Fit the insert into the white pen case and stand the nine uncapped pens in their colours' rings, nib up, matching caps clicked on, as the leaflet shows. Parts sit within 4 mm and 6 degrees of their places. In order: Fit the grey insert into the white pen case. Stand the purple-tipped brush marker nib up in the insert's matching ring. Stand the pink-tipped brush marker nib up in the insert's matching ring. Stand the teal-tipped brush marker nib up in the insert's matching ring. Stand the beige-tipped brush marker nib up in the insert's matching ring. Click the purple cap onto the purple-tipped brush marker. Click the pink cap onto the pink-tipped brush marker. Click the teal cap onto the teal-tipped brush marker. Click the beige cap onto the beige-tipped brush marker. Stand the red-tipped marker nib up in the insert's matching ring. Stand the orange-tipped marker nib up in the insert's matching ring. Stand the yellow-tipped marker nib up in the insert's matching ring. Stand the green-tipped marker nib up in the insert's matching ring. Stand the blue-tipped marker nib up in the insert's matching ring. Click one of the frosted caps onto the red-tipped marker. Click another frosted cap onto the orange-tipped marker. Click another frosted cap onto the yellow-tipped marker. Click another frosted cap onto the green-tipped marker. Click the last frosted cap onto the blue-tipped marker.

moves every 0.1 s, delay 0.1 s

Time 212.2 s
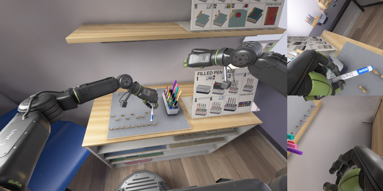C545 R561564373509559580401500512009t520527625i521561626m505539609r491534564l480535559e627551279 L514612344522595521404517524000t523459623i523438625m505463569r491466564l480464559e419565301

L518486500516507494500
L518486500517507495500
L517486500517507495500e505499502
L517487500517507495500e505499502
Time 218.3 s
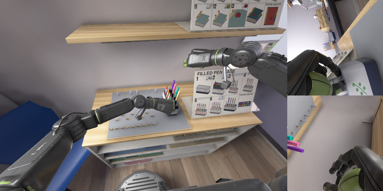C545 R561564373509559580401500512009t520527625i521561626m505539609r491534564l480535559e627551279 L541617349557546568423503563000t524462624i523436625m505463569r491466564l480464559e431588295

Lt501503499
Lt502503499
Lt503503498
hold
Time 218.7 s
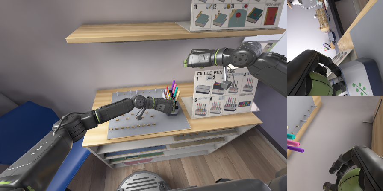C545 R561564373509559580401500512009t520527625i521561626m505539609r491534564l480535559e627551279 L541617349557546568423503563000t524464623i523436625m505463569r491466564l480464559e431588295

Lt503502499
Lt502501500
Lt502499501
Lt501498502
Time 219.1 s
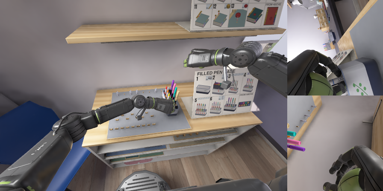C545 R561564373509559580401500512009t520527625i521561626m505539609r491534564l480535559e627551279 L541617349557546568423503563000t525465622i523436625m505463569r491466564l480464559e431588295

Lt500498502
Lt500498501
hold
Lt501500500
